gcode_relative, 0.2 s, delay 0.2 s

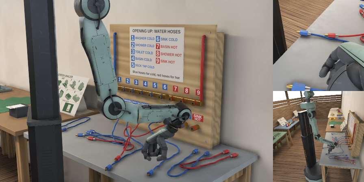R 353 61 48, -19 -36 -91, -57 80 -20, 19, tips 22 29 129, 23 83 130, 8 52 90, -14 49 79. Base. Camera -115 -1353 683, 26 95 -20, 96 -26 -1

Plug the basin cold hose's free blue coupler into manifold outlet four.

G91 G1 X-12.1 Y-12.3 Z-15.3 A0.3 B2.7 C3.4 S18.8
